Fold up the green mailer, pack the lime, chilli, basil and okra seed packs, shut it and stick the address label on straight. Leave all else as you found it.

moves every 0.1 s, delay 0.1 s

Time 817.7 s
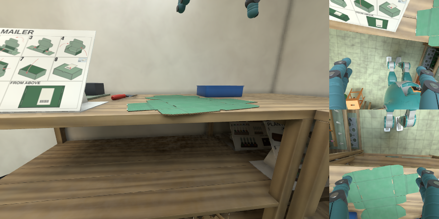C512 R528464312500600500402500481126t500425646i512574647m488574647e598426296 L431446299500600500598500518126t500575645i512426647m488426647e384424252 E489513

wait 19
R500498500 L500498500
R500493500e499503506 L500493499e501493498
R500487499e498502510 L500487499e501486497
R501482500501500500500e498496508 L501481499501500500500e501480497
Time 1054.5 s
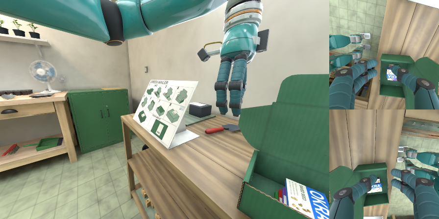C516 R595515249489599500430492429027t500477646i512522646m488521646e608453175 L537515306501599488570508571027t500523646i512478646m488478647e465468332 E545516

E405526
E377534
E359539
E353541
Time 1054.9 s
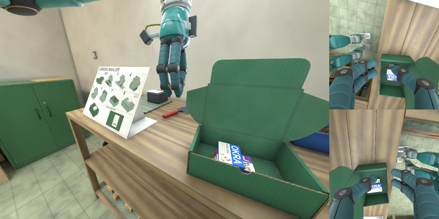C521 R582513278489599496456492410027t500477646i512522646m488521646e618450212 L509513314505599489543508590027t500523646i512478646m488478647e432466315 E526521

E359539
E376534
E404526
E440516
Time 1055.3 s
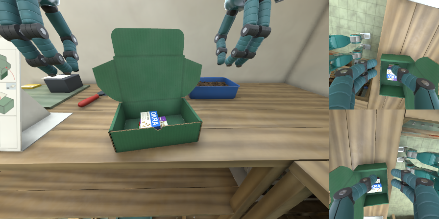C531 R536509316493599491516492402027t500477646i512522646m488521646e604446283 L456509303510599494484508598027t500523646i512478646m488478647e393462259 E491531

hold
hold
hold
hold
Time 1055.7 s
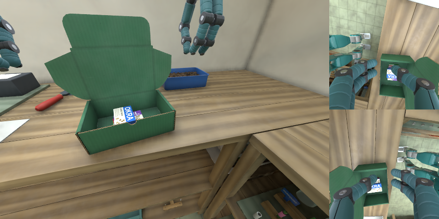C534 R517507321495599490536492407027t500477646i512522646m488521646e590445303 L441507292511599496464508593027t500523646i512478646m488478647e388460237 E479534

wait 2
R492497519501500501500 L494496519501499500500
R483493538502500501500 L488493538502498501500
R478494545502500501500 L486494546502497501500
R476496544502500501500e465502509 L487496547502497502500
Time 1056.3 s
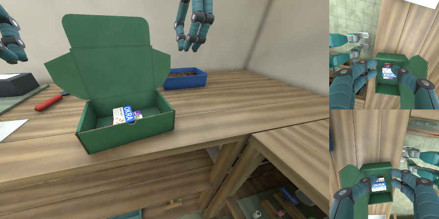C534 R513506330494599491536494407028t500477646i512522646m488521646e585446305 L439506300511599498462506592027t500523646i512478646m488478647e391460240 E479534

R475497542503500502500e462502508 L489497547503497502500
R475498539503501501500 L492498544503498502500
R484499524503501501500 L495499527503499501500
L498500510
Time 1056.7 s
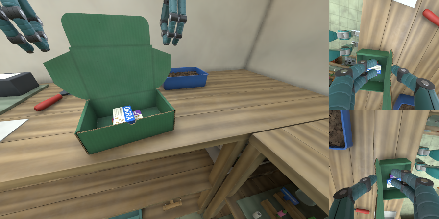C534 R503504348493600494536497407028t500477646i512522646m488521646e569448309 L434504320509600500458503591027t500523646i512478646m488478647e402459251 E479534

hold
hold
R501514501500498500500 L501514500500499500500
R503528502500496500500 L502527500500498500500
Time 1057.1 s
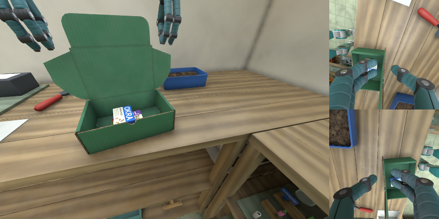C534 R502504350492600496535499406028t500477646i512522646m488521646e567448309 L433504322509600502458502591027t500523646i512478646m488478647e403459252 E479534

R502534501500497500500 L502533499e497514498
R501527500 L501528500
R500516499 L500517499
hold
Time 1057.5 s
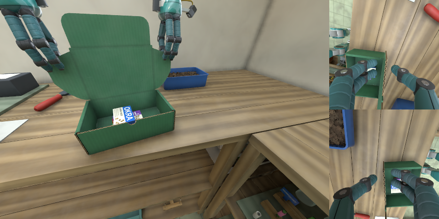C534 R502516350492600495539499408028t500477646i512522646m488521646e568454310 L434516322508600502457502590027t500523646i512478646m488478647e403464251 E479534

R500500500
R500500500t500505500i500496500m500497500 Lt500495500i500504500m500504500
Rm500496500 Li500505500m500505500
Rt500505500i500496500 Lt500495500m500505500
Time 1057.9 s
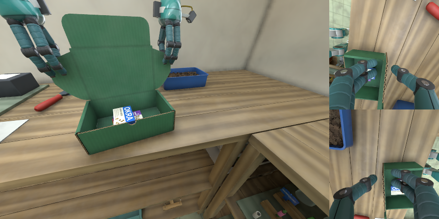C534 R502518350492600495539499408027t500478646i512521646m488521646e568455310 L434518322509600502457502590026t500522646i512479646m488479647e402465251 E479534

Rt500505500i500496500m500496500 Lt500495500i500505500m500505500
Rt500505500i500496500m500496500 Lt500495500i500505500m500505500
Rt500505500i500496500m500496500 Lt500495500i500505500m500505500
Rt500505500i500495500m500496500 Lt500495500i500505500m500505500
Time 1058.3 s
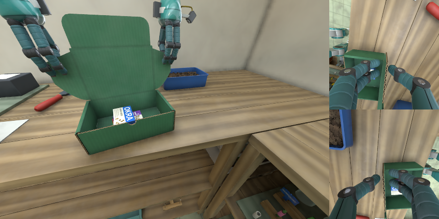C534 R502518350492600495539499408015t500484646i512516646m488516646e568455310 L434518322509600502457502590014t500516646i512484647m488485647e402465251 E479534

Rt500505500i500496500m500496500 Lt500495500i500505500m500505500
Rt500505500i500495500m500496500 Lt500495500i500505500m500505500
Rt500505500i500495500m500496500 Lt500494500i500505500m500506500
Rt500505500i500495500m500496500 Lt500499500i500505500m500506500
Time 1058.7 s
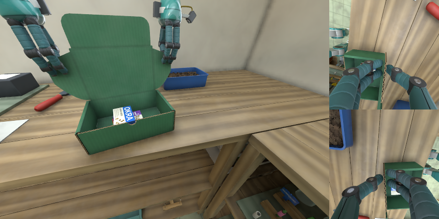C534 R502518350492600495539499408005t500490646i512512646m488512646e568455310 L434518322509600502457502590003t500510646i512490647m488490647e402465251 E479534

Ri500498500m500496500 Lt500495498i500503499m500504498
Rt500502499m500500501 L500501500t500485492i500510495m500512494
Rt500511494i500492496m500493497 Lt500475485i500516491m500518490
Rt500520488i500484492m500486493 Lt500473483i500518490m500520489
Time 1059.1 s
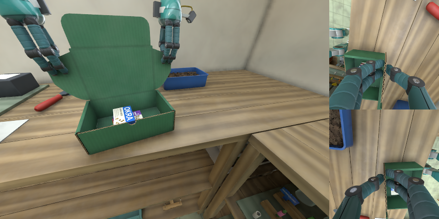C534 R502518350492600495539499408000t500492646i512510647m488510647e568455310 L434518322509600502457502590000t500509646i512493646m488492647e402465251 E479534

Rt500527483i500478489m500479489 Li500518490m500521489
R500500499500501500500t500525484 L500499500500499500500
R501500497500507500500m500481490 L501499498500493501500t500475485
R502500495500515500500 L503500495500486501500
